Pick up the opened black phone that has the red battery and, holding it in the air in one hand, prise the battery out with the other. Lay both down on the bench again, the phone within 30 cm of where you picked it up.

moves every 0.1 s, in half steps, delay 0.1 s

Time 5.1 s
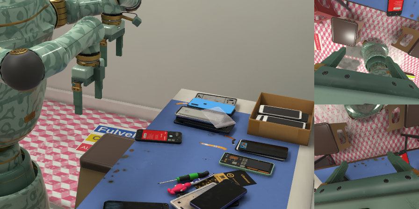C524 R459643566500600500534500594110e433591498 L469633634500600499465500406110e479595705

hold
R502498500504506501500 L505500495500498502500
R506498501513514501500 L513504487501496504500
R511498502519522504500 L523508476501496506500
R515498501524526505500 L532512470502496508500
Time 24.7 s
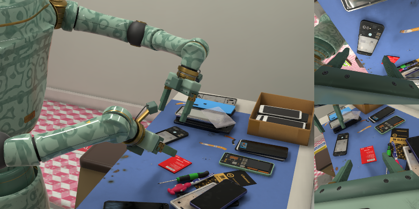C524 R513661545556559558573499431084e413642495 L521664599469591473566500425093e490617668

hold
hold
hold
hold
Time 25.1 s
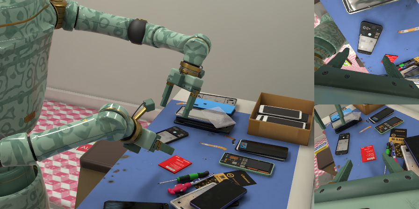C524 R512660544555559559573500432084e412641494 L522662600469591473566500425093e490616669

hold
hold
hold
hold
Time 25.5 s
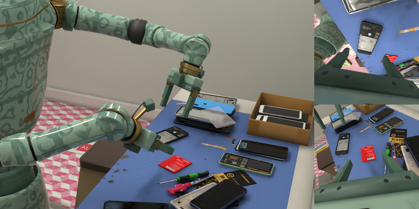C524 R512660544555559559573500432084e412641494 L522662600469591473566500425093e490616668

hold
hold
hold
hold
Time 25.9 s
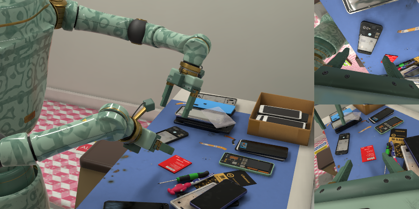C524 R512660544555559559573500432084e412641494 L522662600469591473566500425093e490616668

done
